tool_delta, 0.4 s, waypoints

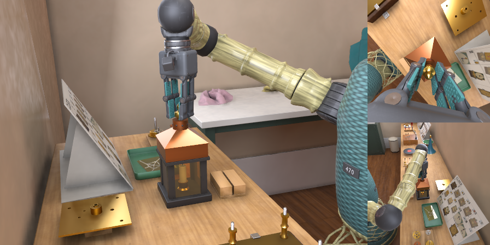R -18 227 876, -1 100 0, -83 0 56, 25. Camera 462, -1 28 96, 100 4 0

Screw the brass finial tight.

R500500499500500541475
